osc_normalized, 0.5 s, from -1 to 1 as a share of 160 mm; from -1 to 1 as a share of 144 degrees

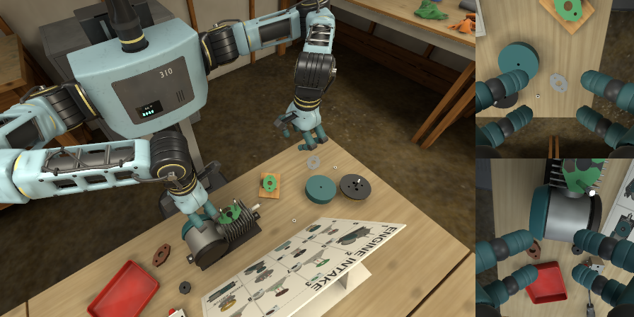R 426 -69 195, 0 -1 -100, 98 18 -1, 30, tips 19 -24 111, 19 22 111, -19 23 112, -19 -23 112. L 409 265 215, 0 0 -100, -100 0 0, 40, tips 18 28 112, 19 -28 112, -19 -28 112, -19 28 112. Base. Camera 706 -87 723, -54 28 -79, 54 84 -7

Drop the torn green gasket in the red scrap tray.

[0.089, 0.333, 0.008, 0.003, 0.001, -0.051, 0.33, 0.000, -0.020, 0.007, 0.000, 0.031, 0.008, 0.000, 0.032, 0.002, 0.000, -0.032, 0.002, -0.001, 0.005, -0.001, 0.000, 0.000, 0.000, 0.28, 0.000, 0.000, 0.000, 0.000, 0.000, 0.000, 0.000, 0.000, 0.000, 0.000, 0.000, 0.000, 0.000, 0.000, 0.000]
